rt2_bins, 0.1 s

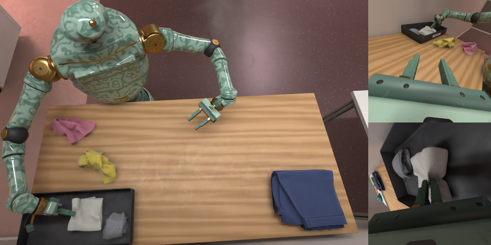R 658 -376 68, 45 53 -72, -22 -71 -67, 7. L 485 292 198, 26 -94 -22, -96 -27 0, 45. Base. Camera 798 130 1108, -34 13 -93, 35 94 0

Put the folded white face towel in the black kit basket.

0 127 124 124 132 126 128 242 128 128 128 128 128 128 151 128 128 128
